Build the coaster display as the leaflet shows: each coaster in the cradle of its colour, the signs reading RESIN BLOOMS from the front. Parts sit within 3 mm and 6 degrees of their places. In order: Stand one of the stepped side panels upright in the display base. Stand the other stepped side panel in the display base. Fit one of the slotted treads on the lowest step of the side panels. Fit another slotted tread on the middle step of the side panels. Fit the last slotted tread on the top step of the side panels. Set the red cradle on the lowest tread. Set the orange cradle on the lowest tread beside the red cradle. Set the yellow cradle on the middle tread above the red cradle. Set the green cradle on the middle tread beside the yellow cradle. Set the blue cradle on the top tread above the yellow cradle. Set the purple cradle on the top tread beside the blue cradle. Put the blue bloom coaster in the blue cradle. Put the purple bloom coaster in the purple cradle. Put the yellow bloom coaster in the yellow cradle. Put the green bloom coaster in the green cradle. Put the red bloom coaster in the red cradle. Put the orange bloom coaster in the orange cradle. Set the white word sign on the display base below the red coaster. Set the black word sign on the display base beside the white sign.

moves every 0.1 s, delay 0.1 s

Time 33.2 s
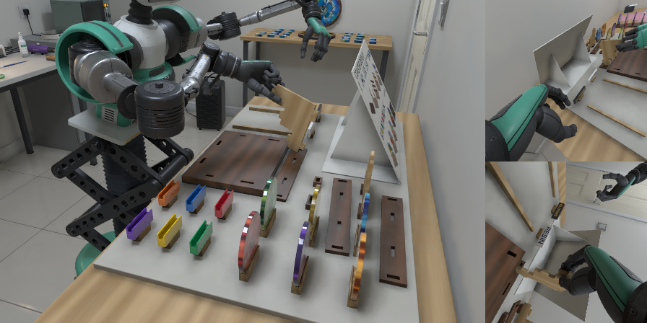C528 R529586506568546443565500576003t515537625i524554625m506556625r490542556l478542551e462568433 L563578602470592477440501580040t515481625i523426625m506426625r490460566l478461559e489561652

hold
hold
hold
hold
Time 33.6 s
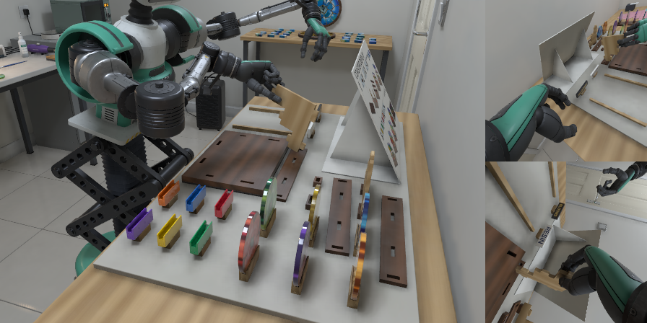C528 R529586506568546443565500576003t515537625i524554625m506556625r490542556l478542551e462568433 L564579607470592477440500580040t515481625i523426625m506426625r490460566l478461559e488561652

hold
R499483500e501488500
R498469500501500501500
R498471501504499506500
